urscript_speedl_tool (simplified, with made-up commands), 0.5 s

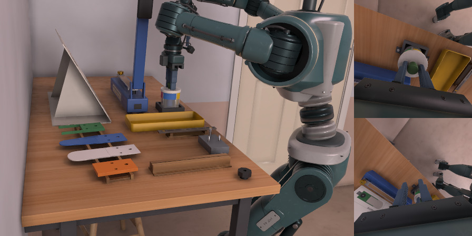R 37 198 1561, 1 100 1, 97 0 -22, 28. L -2 337 1378, 0 100 -1, 41 -1 -91, 30. Base. Camera 438, 2 32 95, 100 -6 0

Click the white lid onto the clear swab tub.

right: speedl(in_tool([0.000, 0.000, 0.000, 0.00, 0.00, 0.00]), a=5)
right: rq_move(189)
left: speedl(in_tool([0.000, 0.000, -0.018, 0.00, 0.00, 0.00]), a=5)
left: rq_move(158)
set_base([0.000, 0.000, 0.000])
